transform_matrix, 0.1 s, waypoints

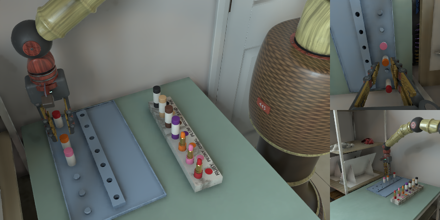R 810 -117 872, 0 -1 -100, 100 -5 0, 35. Base. Camera 799 549 1480, -31 -68 -67, -91 42 0
matrix: 0.053 0.999 -0.004 0.810 0.999 -0.053 -0.005 -0.117 -0.005 -0.004 -1.000 0.872; gripper: 0.035
base: 0.000 0.000 0.000

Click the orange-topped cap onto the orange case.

matrix: 0.060 0.998 -0.002 0.810 0.998 -0.060 -0.008 -0.117 -0.008 -0.001 -1.000 0.847; gripper: 0.000
base: 0.000 0.000 0.001
